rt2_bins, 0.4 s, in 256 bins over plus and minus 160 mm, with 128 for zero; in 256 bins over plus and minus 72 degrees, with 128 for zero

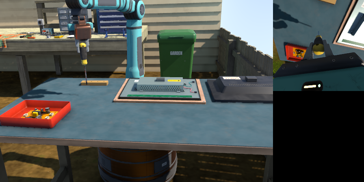R 530 -165 1080, 0 1 -100, -43 90 1, 31. Base. Camera 1706 240 1296, -93 -12 -33, -12 99 -4

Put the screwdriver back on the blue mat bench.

0 139 64 119 127 128 197 255 128 128 128
